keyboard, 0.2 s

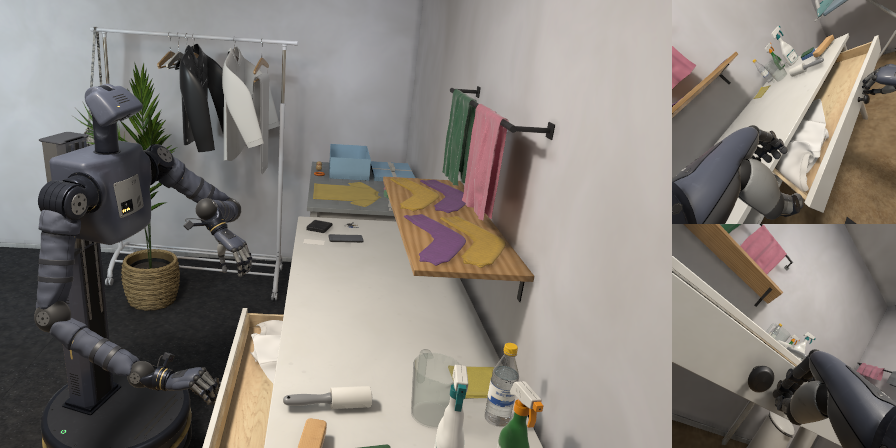R -269 1021 1309, 77 62 -16, 61 -78 -12, 0, tips 13 40 124, 22 47 124, 5 49 125, -13 51 122, -28 53 109. L -289 815 1690, 12 99 -9, -82 15 56, 60, tips 15 -9 125, 21 -84 126, 4 -84 125, -12 -85 121, -27 -87 109. Base. Camera 1042, 2 35 94, 100 -6 0

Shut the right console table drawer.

R> d27 f1 w1
